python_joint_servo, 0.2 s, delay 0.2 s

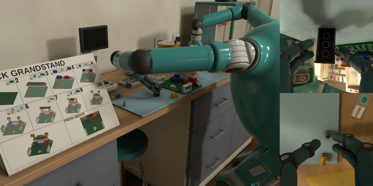R joints 128 72 -102 102 106 -75 53, 521 -216 71, -1 0 -100, 100 1 -1, 20, tips 0 -19 146, 12 18 147, -12 18 147. L joints 87 78 -67 87 -40 86 -10, 452 225 52, -43 -63 -65, 83 -56 -1, 45, tips 0 32 146, 12 -30 147, -12 -31 147. Torso joints 377. Base. Camera -319 1129 494, 65 -67 -37, -72 -70 0
right.servo_j([2.238, 1.250, -1.773, 1.788, 1.848, -1.302, 0.925])
right.gripper.move(0.020)
right.move_thumb(0.000, -0.019, 0.146)
right.move_index(0.012, 0.018, 0.147)
right.move_middle(-0.012, 0.018, 0.147)
left.servo_j([1.525, 1.364, -1.169, 1.523, -0.705, 1.505, -0.182])
left.gripper.move(0.045)
left.move_thumb(0.000, 0.032, 0.146)
left.move_index(0.012, -0.030, 0.147)
left.move_middle(-0.012, -0.031, 0.147)
torso.move(0.377)
base.move(0.000, 0.000, 0.000)

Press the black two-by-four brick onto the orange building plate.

right.move_index(0.012, 0.019, 0.147)
left.servo_j([1.680, 1.433, -1.213, 1.828, -1.067, 1.387, 0.163])
left.move_index(0.012, -0.031, 0.147)
